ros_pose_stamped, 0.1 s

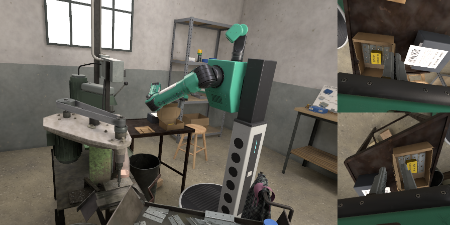R 660 -115 358, 1 16 -99, -99 10 1, 30. L 682 122 347, -2 -18 -98, 99 -15 1, 2. Base. Camera -765 1164 836, 75 -60 -27, -60 -79 9
right_pose: {position: {x: 0.6601, y: -0.1150, z: 0.3578}, orientation: {x: -0.668, y: 0.740, z: 0.059, w: 0.058}}
right_gripper: {position: 0.0302}
left_pose: {position: {x: 0.6821, y: 0.1216, z: 0.3468}, orientation: {x: 0.754, y: 0.650, z: -0.067, w: 0.062}}
left_gripper: {position: 0.0018}
base: {forward: 0.0000, left: 0.0000, turn_left: 0.000}

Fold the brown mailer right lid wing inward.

right_pose: {position: {x: 0.6603, y: -0.1138, z: 0.3498}, orientation: {x: -0.668, y: 0.740, z: 0.058, w: 0.059}}
left_pose: {position: {x: 0.6819, y: 0.1214, z: 0.3468}, orientation: {x: 0.755, y: 0.650, z: -0.067, w: 0.061}}
left_gripper: {position: 0.0000}
